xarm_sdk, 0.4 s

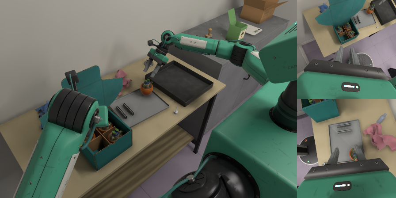R 735 -227 198, 4 58 -81, 100 -7 0, 51. L 430 295 434, 48 -33 -82, -56 -83 1, 22. Base. Camera 31 467 906, 52 -52 -68, -68 -74 4
right.set_servo_cartesian([735.3, -226.7, 197.8, -179.9, -35.4, 85.9])
right.set_gripper_position(392)
left.set_servo_cartesian([429.5, 295.3, 433.5, 179.6, -35.3, -34.0])
left.set_gripper_position(171)
base.move(0.0, 0.0, 0.0)

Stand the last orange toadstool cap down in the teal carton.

right.set_servo_cartesian([770.6, -263.5, 164.9, -180.1, -35.3, 84.7])
right.set_gripper_position(415)
left.set_servo_cartesian([430.0, 295.4, 433.3, 179.6, -35.3, -34.0])
